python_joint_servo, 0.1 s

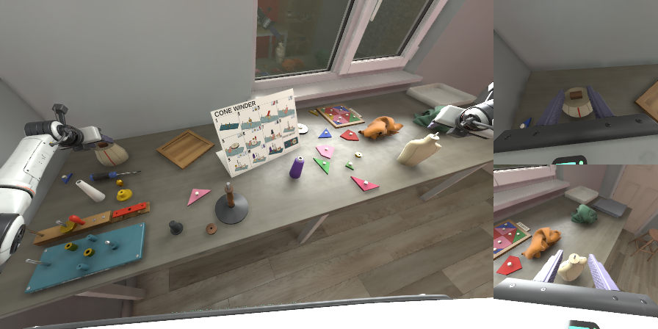R joints 68 70 -70 58 -135 46 53, 595 -760 983, 53 -59 -61, -74 -68 1, 64. L joints 52 38 -22 43 -145 48 6, 716 578 887, 66 24 -71, 34 -94 0, 56. Torso joints 385. Base. Camera 148 -5 1351, 66 -4 -75, -6 -100 0
right.servo_j([1.186, 1.215, -1.226, 1.018, -2.363, 0.801, 0.921])
right.gripper.move(0.064)
left.servo_j([0.908, 0.666, -0.376, 0.747, -2.523, 0.839, 0.111])
left.gripper.move(0.056)
torso.move(0.385)
base.move(0.000, 0.000, 0.000)

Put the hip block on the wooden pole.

left.servo_j([0.913, 0.661, -0.379, 0.733, -2.524, 0.830, 0.107])
